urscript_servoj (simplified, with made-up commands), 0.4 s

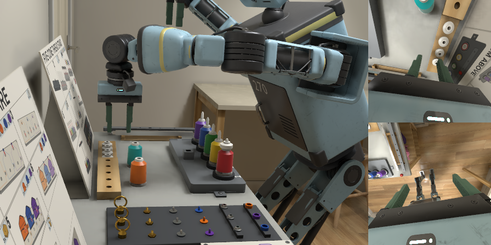R joints 160 34 -90 100 -52 105 -109, 406 -148 336, 0 0 -100, 0 -100 0, 110. L joints 127 23 -101 65 -78 85 -56, 632 173 67, -1 -3 -100, 99 -12 -1, 38. Torso joints 382. Base. Camera 821 1285 383, -30 -92 -25, -95 30 7
right: servoj([2.7896, 0.6014, -1.5764, 1.7463, -0.9026, 1.8406, -1.9026])
right: rq_move(0)
left: servoj([2.2143, 0.4089, -1.7671, 1.1383, -1.3601, 1.4879, -0.9854])
left: rq_move(166)
set_torso([0.382])
set_base([0.000, 0.000, 0.0000])

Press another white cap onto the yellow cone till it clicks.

left: servoj([2.1753, 0.2481, -1.7738, 0.9248, -1.3800, 1.4920, -1.0333])
set_base([0.000, 0.000, -0.0001])
